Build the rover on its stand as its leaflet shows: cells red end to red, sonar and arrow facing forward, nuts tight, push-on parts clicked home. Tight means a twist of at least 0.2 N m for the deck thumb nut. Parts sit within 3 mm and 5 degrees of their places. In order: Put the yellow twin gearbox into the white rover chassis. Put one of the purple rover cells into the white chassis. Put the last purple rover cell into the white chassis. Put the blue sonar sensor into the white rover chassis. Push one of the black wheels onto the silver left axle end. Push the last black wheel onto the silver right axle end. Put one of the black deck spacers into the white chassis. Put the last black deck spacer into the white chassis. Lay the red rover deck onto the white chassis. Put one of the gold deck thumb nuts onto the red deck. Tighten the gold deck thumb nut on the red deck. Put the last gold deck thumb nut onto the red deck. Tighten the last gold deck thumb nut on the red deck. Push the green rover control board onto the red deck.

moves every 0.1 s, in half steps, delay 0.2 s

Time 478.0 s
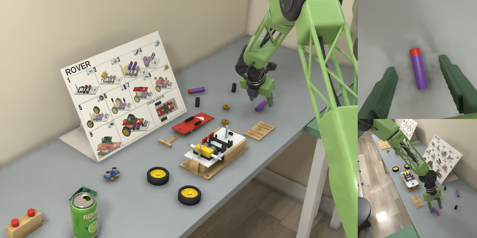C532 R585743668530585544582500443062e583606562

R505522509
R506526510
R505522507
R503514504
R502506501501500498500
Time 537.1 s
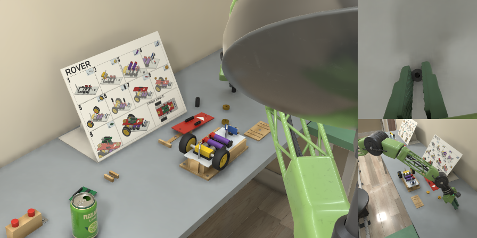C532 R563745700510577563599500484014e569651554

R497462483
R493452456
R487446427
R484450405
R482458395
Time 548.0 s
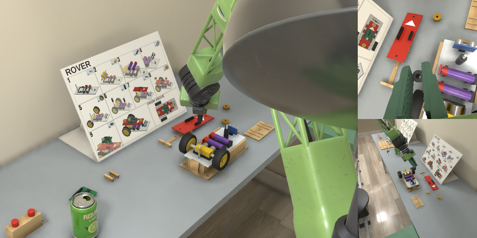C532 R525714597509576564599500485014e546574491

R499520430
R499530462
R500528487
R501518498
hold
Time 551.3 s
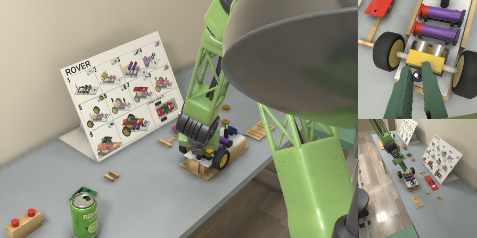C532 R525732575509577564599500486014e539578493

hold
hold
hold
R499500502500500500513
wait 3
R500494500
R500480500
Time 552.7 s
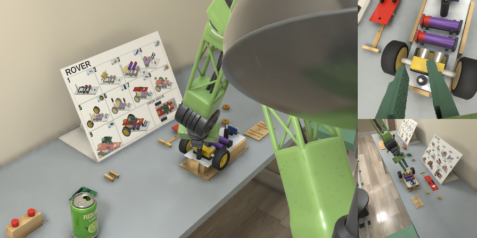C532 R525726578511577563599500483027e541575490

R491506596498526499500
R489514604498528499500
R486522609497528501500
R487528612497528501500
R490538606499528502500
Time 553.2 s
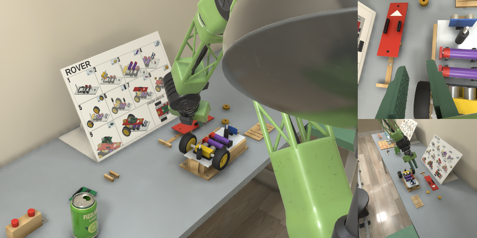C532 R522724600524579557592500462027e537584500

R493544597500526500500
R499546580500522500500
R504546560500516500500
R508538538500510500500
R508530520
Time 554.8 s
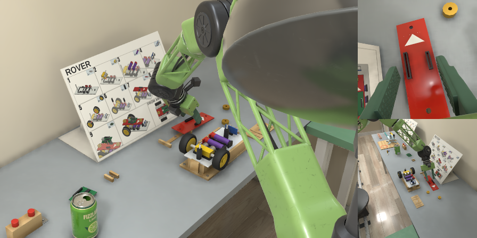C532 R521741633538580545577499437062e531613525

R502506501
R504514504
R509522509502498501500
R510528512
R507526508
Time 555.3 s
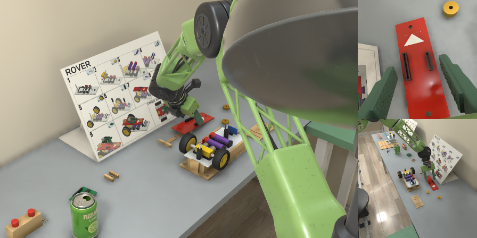C532 R522743634538580546577499437063e531614526

R504520506
R503508504
hold
R502502501
hold
R502502501499500497460
R502502501499500497460
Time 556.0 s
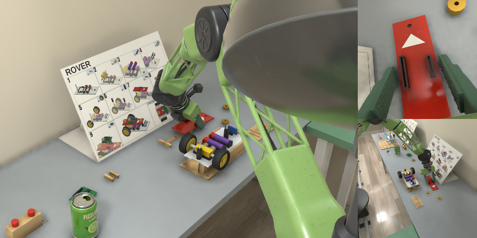C532 R523748635537580546578500437063e532618528

R500502500500500500460
R501500498500500500490
R500500500500500500490
R500500500500500500490
hold
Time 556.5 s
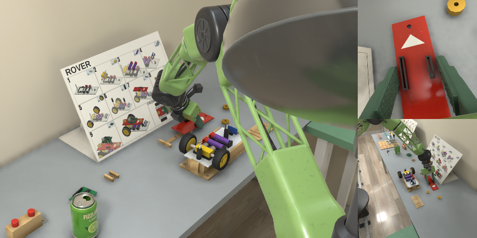C532 R524748635538580546578499438055e531618528

R501486498
R502466496
R506442478
R511428454503500499500
R517418428504500497500
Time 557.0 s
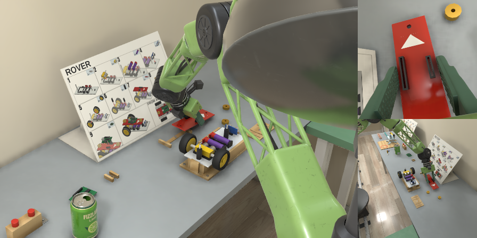C532 R524743634538580546578499438054e532616527

R525424410504500497500
R528434398504500497500
R530444390504500497500
R529456387502500496500
R531470388502502496500
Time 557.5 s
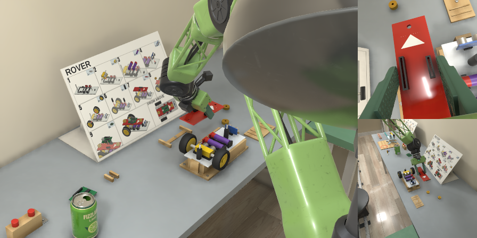C532 R530724612539577550579501438054e537593510

R526494406502502496500
R519518429502500496500
R511534459
R503532484501500498500
R501522498
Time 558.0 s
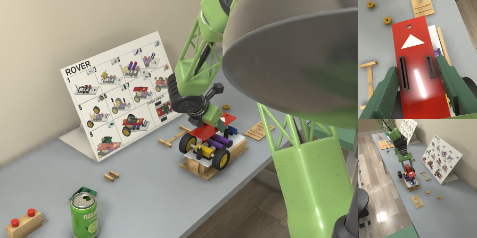C532 R536721588541575552579500438054e539579495

hold
hold
hold
R500504500
R502506501
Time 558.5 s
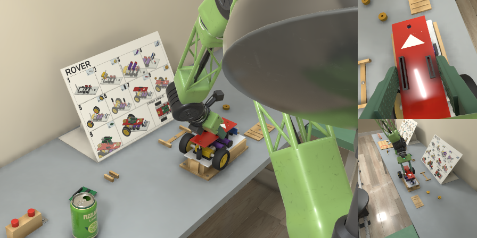C532 R537725587541574553579500438054e538581496

R502506501
R500504500
R498506499
R500510500
hold
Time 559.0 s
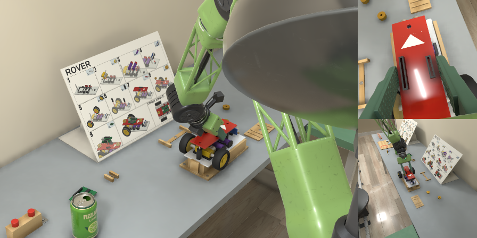C532 R537726587541574553579500438054e538582497

hold
hold
R500504500
R500510500
R500514500
R500514500
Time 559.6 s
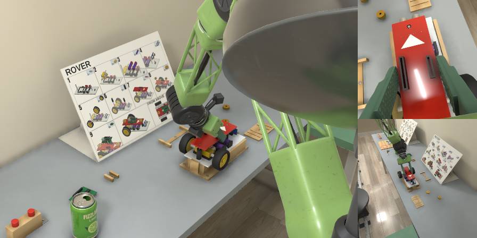C532 R537727587541574553579500438054e537582498

R500512500
R500508500
hold
hold
R500502500500500500510
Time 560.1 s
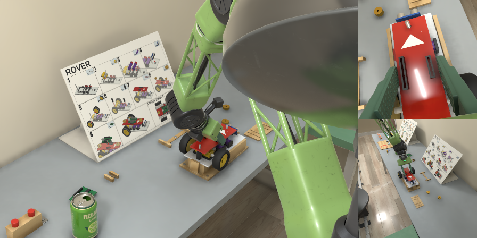C532 R537730587542574553579500438054e536584500

R500502500500500500509
hold
hold
R500496500
R500484500
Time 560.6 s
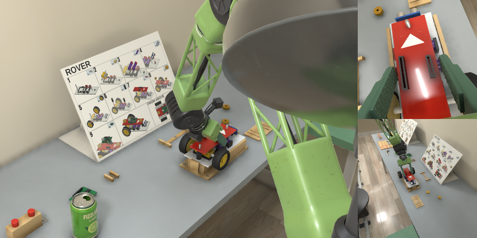C532 R537731587542574553579500438064e536585500

R501466503499500502500
R504454520495502506500
R510452543488504510500
R514468567484506514500
R517488582483506516500
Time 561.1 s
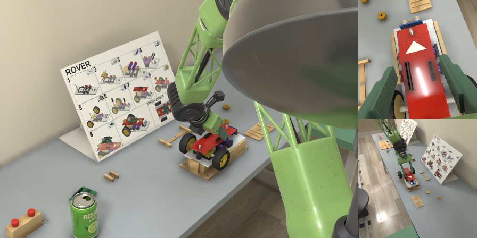C532 R537724588540576551578500438064e539581497

R518504594482506518500
R520506599482506518500
R522512605481506520500
R524520610481506520500
R525524613481506520500
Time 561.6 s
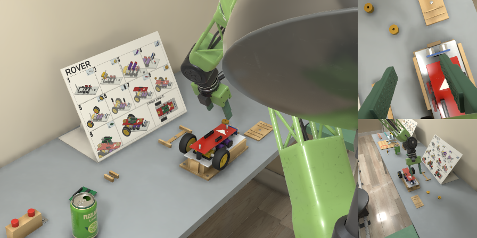C532 R542721611531588536574501433064e549587508

R523528612481506520500
R521532606481508520500
R520534599482508518500
R518538591483506516500
R517542582485506517500
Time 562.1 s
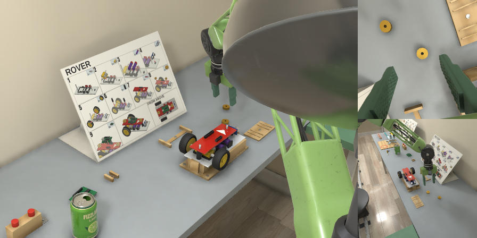C532 R548727641515597516569501428064e559610531

R514546567488506516500
R509548549489504513500
R505546531492502507500
R504540515
R503526504499502502500
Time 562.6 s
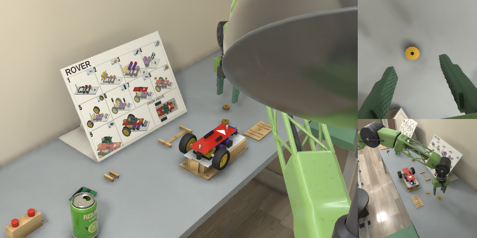C532 R552738661501600502565500424064e566641550

hold
R500504500
hold
hold
R500508500500500500475
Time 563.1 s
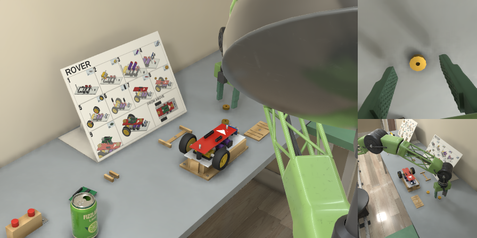C532 R552744663500600500565500424064e567648553

R501514498
R501522498501498498500
R498524499
R497524501
R500518500
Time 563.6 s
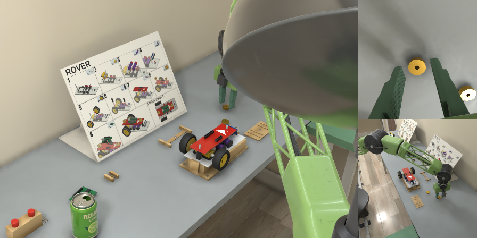C532 R552748663500600500565500424039e566649554

hold
hold
hold
R500500500500500500461
hold
hold
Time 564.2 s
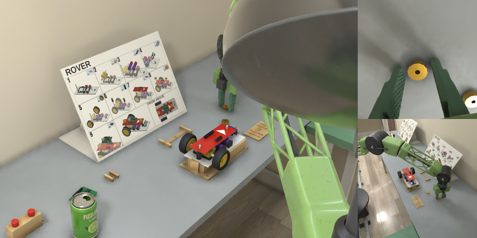C532 R552750663500600500565500424039e566650554

hold
hold
hold
R500490500
R499474497500498500500
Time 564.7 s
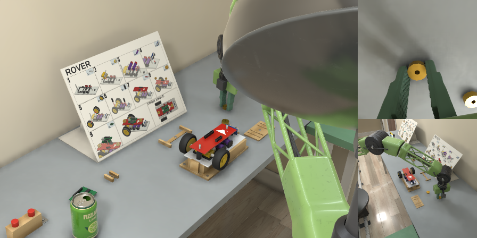C532 R552751663500600500565500424024e566651554

R495458478500492500500
R485448448500482500500
R475442419500474500500
R467446399500470500500
R464454388498468499500
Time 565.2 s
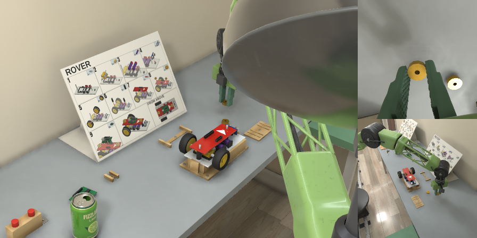C532 R550741655500600501572500431024e565640550

R464458384498470499500
R466462383497472501500
R464462382497472501500
R462466383498472499500
R462468383498470499500
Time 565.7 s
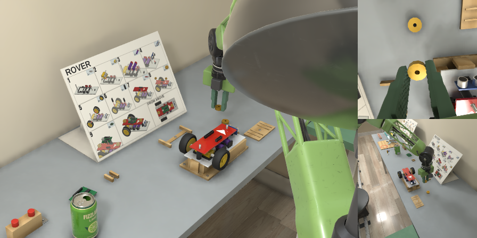C532 R541730625500600501588500453024e561608530

R464470382498470499500
R464472382497470501500
R462478383497470501500
R464482387498470499500
R468494397498470499500
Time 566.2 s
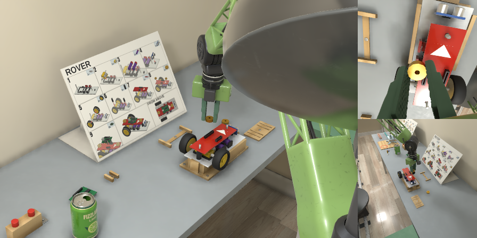C532 R531722592500600501598500480024e555586509

R474510418498472499500
R483524449497480501500
R493528479
R498524495500498500500
hold
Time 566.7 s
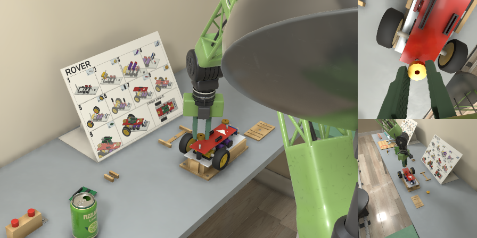C532 R524723571500600500600500503024e551576496

hold
hold
hold
R500502500
R500506500
R500506500499498502500
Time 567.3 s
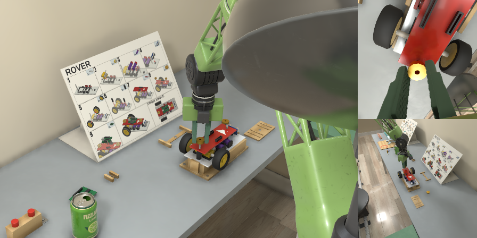C532 R524726571500600500600500503024e550577497

R500504500
R500504500
R500508500
hold
hold
